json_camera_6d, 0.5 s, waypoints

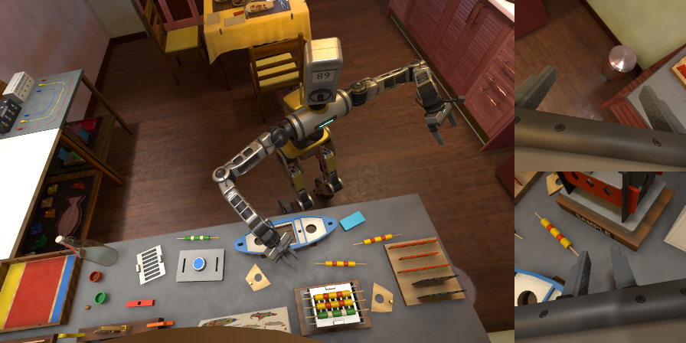R 144 352 1014, 66 70 29, -62 72 -32, 27. L 789 -162 1070, 62 72 32, -65 69 -30, 110. Base. Camera 1226, -15 -51 -85
{"right": {"position": [0.144, 0.352, 1.014], "rotation": [0.433, -0.033, -0.901, -0.619, 0.715, -0.324], "gripper": 0.027}, "left": {"position": [0.789, -0.162, 1.070], "rotation": [0.440, 0.026, -0.898, -0.654, 0.694, -0.301], "gripper": 0.110}, "base": [0.000, 0.000, 0.000]}

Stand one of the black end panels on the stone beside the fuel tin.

{"right": {"position": [0.146, 0.352, 1.014], "rotation": [0.433, -0.033, -0.901, -0.620, 0.714, -0.324], "gripper": 0.027}, "left": {"position": [0.789, -0.163, 1.071], "rotation": [0.440, 0.026, -0.898, -0.655, 0.693, -0.301], "gripper": 0.110}, "base": [0.000, 0.000, 0.279]}
